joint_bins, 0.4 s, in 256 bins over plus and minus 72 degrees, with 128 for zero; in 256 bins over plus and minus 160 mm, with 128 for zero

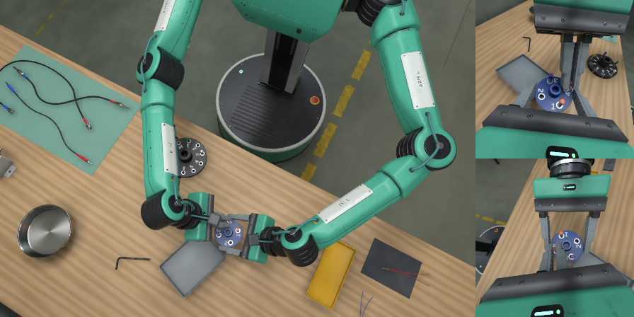R joints 78 -5 -55 36 -90 91 -75, 733 107 925, -23 56 -80, 93 38 0, 7. L joints 80 37 -87 70 -50 52 -66, 752 125 900, 15 -79 -59, -98 -18 -1, 74. Torso joints 559. Camera 817 180 1780, -28 -13 -95, -41 91 0

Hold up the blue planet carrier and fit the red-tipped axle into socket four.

128 128 128 129 128 128 128 1 128 128 128 128 128 128 128 149 128
